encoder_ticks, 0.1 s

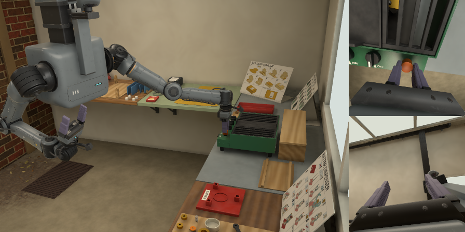R joints -53 -1 -4 136 -12 70 -3, 233 -201 487, 45 2 89, -19 98 7, 94. L joints 45 24 38 35 63 -77 87, 463 656 122, 0 0 -100, 21 -98 0, 29. Torso joints 642. Base. Camera 1216 -931 932, -53 76 -38, 83 56 -5
1443,2033,1999,3593,1910,2846,2012,94,2560,2325,2483,2446,2768,1175,3035,29,642,0,0,2048

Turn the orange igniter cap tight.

1443,2033,2000,3594,1910,2846,2013,94,2556,2323,2483,2452,2770,1173,3028,21,642,0,0,2048
